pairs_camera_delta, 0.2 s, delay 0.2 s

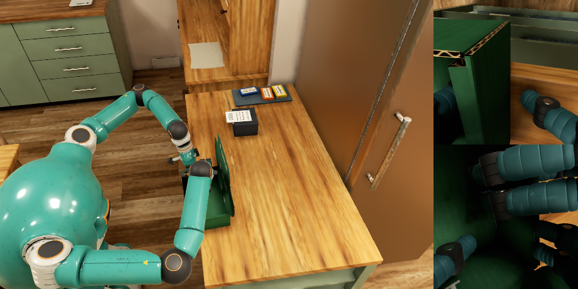R -35 122 1267, 7 15 99, -10 -98 16, 51, tips 0 -36 145, 12 33 147, -12 32 147. L -81 133 1320, 26 79 55, -11 -54 83, 26, tips 0 22 145, 12 -21 147, -12 -21 147. Base. Camera 1898, -3 -71 -71

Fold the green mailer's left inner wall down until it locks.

R: position x=-10 y=+19 z=-55 rotation rx=+5.2 ry=+8.5 rz=+6.8 grip=-1 thumb thumb_x=+0 thumb_y=+0 thumb_z=+0 index index_x=+0 index_y=-2 index_z=-1 middle middle_x=+0 middle_y=+2 middle_z=+0 | L: position x=+0 y=+0 z=+0 grip=+1 thumb thumb_x=+0 thumb_y=+0 thumb_z=+0 index index_x=+0 index_y=+0 index_z=-1 middle middle_x=+0 middle_y=+0 middle_z=+0 | base forward=+0 left=+0 turn_left=+0.0
